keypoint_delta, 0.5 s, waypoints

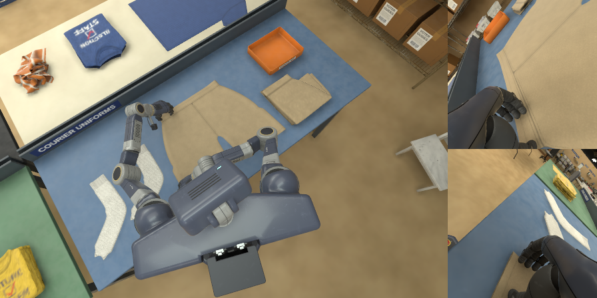R -172 1198 206, -3 100 5, -80 0 -60, 45, tips 15 17 124, 21 77 125, 4 77 125, -12 78 122, -28 80 109. L -335 1198 616, -8 99 11, -80 0 -60, 45, tips 15 -17 124, 21 -77 125, 4 -77 125, -12 -78 122, -28 -80 109. Base. Camera 2016, -1 94 33, 100 1 0

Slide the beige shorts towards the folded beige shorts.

R501505500498501500498501500t500501501i500499500r500500500l500500500 L500505500497500497504500502t500500500i500500500m500500500l500500500 B500500500
